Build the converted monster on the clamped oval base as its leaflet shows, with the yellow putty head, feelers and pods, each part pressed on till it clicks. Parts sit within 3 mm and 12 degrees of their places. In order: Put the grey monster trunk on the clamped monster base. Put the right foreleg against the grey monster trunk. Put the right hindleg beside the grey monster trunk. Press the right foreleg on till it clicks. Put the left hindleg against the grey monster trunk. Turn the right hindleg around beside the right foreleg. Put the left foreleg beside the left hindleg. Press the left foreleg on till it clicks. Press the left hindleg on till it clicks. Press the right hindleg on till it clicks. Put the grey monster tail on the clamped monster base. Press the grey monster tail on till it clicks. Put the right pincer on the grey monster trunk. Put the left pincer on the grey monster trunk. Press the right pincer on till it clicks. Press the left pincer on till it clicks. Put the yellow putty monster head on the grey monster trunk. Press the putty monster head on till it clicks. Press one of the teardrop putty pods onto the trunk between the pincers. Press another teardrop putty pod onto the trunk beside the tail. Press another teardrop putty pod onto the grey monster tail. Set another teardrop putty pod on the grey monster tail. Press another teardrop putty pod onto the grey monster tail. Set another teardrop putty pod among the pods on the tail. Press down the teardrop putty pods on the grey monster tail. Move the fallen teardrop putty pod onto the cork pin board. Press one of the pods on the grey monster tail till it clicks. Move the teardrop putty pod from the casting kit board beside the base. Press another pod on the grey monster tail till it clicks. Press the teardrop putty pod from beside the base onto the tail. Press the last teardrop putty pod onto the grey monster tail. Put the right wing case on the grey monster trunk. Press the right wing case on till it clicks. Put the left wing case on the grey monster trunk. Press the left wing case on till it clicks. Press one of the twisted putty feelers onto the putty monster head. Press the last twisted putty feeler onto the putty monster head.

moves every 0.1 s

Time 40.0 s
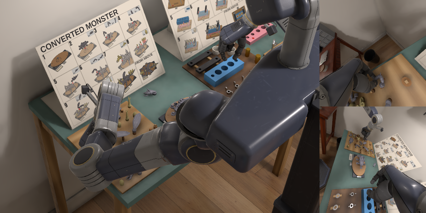C547 R562794581500600500402500479008t515530625i516563625m506544575r490540566l478539560e637782548 L454831509516597517568477570000t515461624i517444625m507456570r490460562l479460556e464764443

R498499498500498501500 L500498499t501491497m500500497r500500497l500500498
R498499497499498501500 L500496499t501494498i501507498m500500497r500500497l500500498
R497499496499498501500 L500491499t501496499i501505499m500500497r500499498
R496499495499497502500 L500486499l500499499e496492501
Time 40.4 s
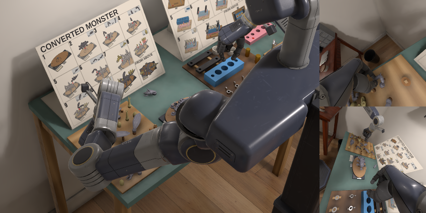C547 R560794580498600499403498476008t515530625i516563625m506544574r490540566l478539560e637782549 L454829509516597517568477570000t515462624i516444626m507456566r490460559l479460553e463763443

R495499494499496502500 L500478499m499500500r500498500e494489501
R493499494499495502500 L501469499m500500501r500499501l500500501e493487501
R491499492498493503500 L506464501501504501500e493486500
R488499490497492504500 L514463506504511502500t500494498
